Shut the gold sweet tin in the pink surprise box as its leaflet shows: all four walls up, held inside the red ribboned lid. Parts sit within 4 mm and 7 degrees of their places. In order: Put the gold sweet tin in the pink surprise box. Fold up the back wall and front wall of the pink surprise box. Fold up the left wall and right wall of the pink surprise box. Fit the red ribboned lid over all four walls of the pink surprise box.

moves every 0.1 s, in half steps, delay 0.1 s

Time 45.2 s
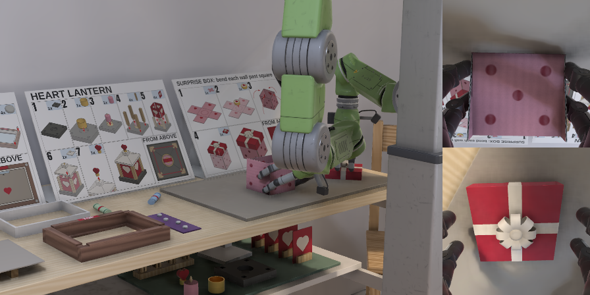C512 R587615747500600500479500402122t518431646i518569646m482569646r482431646e616561676 L538617704446553565423500437087t519553647i518450647m482451647r482553647e538573594

R499514498
hold
hold
hold
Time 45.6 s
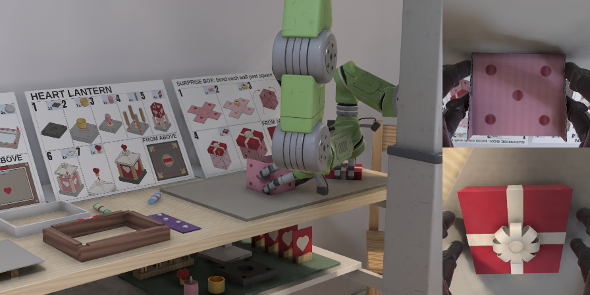C512 R587620747500600500479500402122t518431646i518569646m482569646r482431646e617562676 L538617704446553565423500437087t519553647i518450647m482451647r482553647e538573594

Rt500507500i500494500m500494500r500506500
Rt500512500i500488500m500488500r500512500
Rt500512500i500487500m500488500r500512500
Rt500508500i500488500m500488500r500512500
Rt500505500i500494500m500495500r500505500
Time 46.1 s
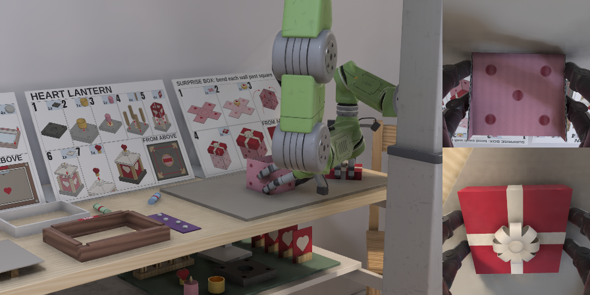C512 R587620747500600500479500402098t518443646i518557646m482557646r482443646e617562676 L538617704446553565423500437087t519553647i518450647m482451647r482553647e538573594

Rt500499500i500499500m500499500r500501500
Rt500496501i500494501m500494501r500507501
Rt500499501i500490501m500490501r500511501
Ri500490501
